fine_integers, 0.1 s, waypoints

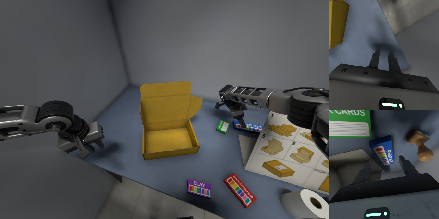R 490 -473 67, -25 -61 -76, 93 -38 0, 80. L 343 246 134, 10 0 -99, -40 92 -4, 24. Base. Head -4 45. Camera 121 -6 543, 71 -5 -70, -7 -100 0
49016,-47287,6663,21804,14649,-8164,8038,34251,24551,13445,-6197,29747,-329,2400,0,0,0,-712,7789

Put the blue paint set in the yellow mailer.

49016,-47287,6463,21731,14725,-8161,8038,34281,24500,13487,-6192,29717,-384,2400,-6,-4,-3,-712,7786
